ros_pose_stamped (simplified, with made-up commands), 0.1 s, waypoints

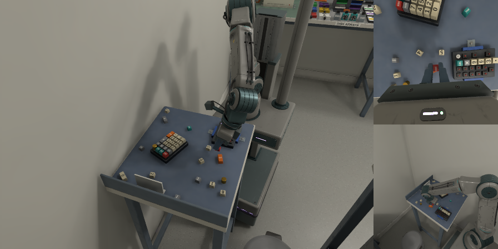R 481 38 909, 5 -31 -95, -99 -15 0, 14. Base. Camera 1063 278 1563, -63 -40 -66, -50 87 -4
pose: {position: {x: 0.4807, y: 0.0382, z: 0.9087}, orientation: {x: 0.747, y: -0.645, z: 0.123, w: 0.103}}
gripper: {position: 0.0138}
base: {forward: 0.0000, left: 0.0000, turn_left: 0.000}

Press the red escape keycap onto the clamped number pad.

pose: {position: {x: 0.4248, y: 0.0535, z: 0.9091}, orientation: {x: 0.745, y: -0.647, z: 0.119, w: 0.108}}
gripper: {position: 0.0000}
base: {forward: 0.0002, left: 0.0000, turn_left: -0.001}
